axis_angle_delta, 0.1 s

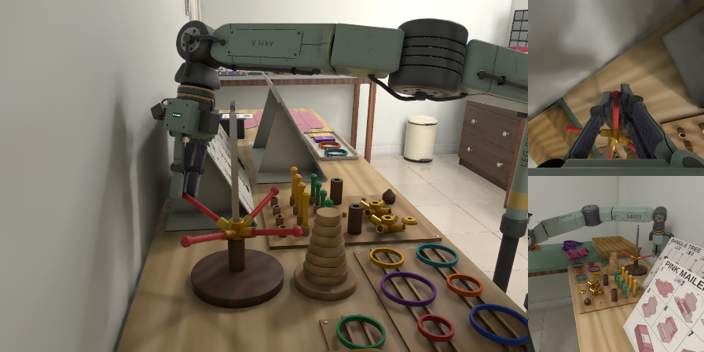R 803 -413 130, 30 13 -94, -85 -40 -33, 14. Base. Camera 1105 224 399, -57 -75 -34, -80 60 0

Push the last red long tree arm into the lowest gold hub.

position: -0.3 1.2 -0.4; rotation: -0.04 0.95 0.32 0.2; gripper: 0.0
